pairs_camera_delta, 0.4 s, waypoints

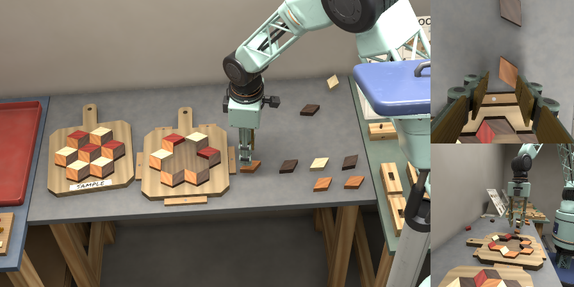R 91 22 1844, 5 64 77, -16 76 -63, 46. Base. Camera 2285, -6 -65 -76

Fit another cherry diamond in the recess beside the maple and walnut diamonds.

position x=+18 y=+14 z=-2 rotation rx=-1.1 ry=-1.0 rz=-2.3 | base forward=+0 left=+0 turn_left=+0.0
